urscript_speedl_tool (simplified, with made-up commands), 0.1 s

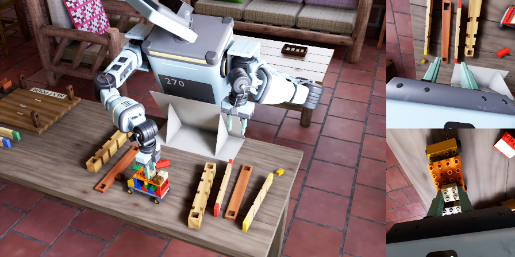R -197 1130 1275, -1 100 0, 46 0 89, 31. L 142 931 1289, -1 100 0, -89 -1 46, 43. Base. Camera 1244, -1 58 81, 100 2 0

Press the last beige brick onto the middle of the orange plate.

right: speedl(in_tool([0.000, 0.000, 0.000, 0.00, 0.00, 0.00]), a=5)
right: rq_move(255)
left: speedl(in_tool([0.000, 0.000, 0.000, 0.00, 0.00, 0.00]), a=5)
left: rq_move(156)
set_base([0.000, 0.000, 0.00])
